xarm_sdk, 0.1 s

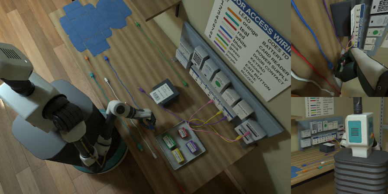R 261 -428 43, -24 -66 -71, 94 -34 0, 13, tips 15 27 124, 15 67 125, 7 43 74, -10 40 66, -22 39 60. Base. Camera 49 -622 1216, 26 25 -93, 61 -79 -5
arm.set_servo_cartesian([260.5, -427.6, 42.7, 179.9, 44.9, 69.9])
arm.set_gripper_position(111)
arm.move_thumb(15.3, 27.4, 123.9)
arm.move_index(15.3, 66.6, 125.1)
arm.move_middle(6.6, 43.3, 74.0)
arm.move_ring(-10.2, 40.3, 65.8)
arm.move_little(-21.6, 39.1, 59.8)
base.move(0.0, 0.0, 0.0)

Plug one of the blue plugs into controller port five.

arm.set_servo_cartesian([262.7, -427.4, 42.0, 179.9, 44.9, 69.9])
arm.set_gripper_position(109)
arm.move_thumb(15.4, 27.2, 123.9)
arm.move_index(15.2, 66.8, 125.1)
arm.move_middle(6.6, 43.3, 73.3)
arm.move_ring(-10.2, 40.2, 65.0)
arm.move_little(-21.4, 39.3, 59.1)
base.move(0.0, -0.1, 0.0)
